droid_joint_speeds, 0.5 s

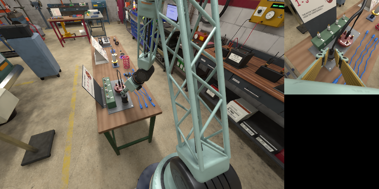R joints 3 33 139 -45 -31 9, 695 92 971, 49 34 -80, 57 -82 0, 27. Torso joints 154. Camera 55 181 1585, 65 -25 -72, -36 -93 0

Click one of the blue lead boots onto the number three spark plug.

[0.21, -0.22, 0.02, -0.38, 0.08, 0.31, 0.85, 0.000]
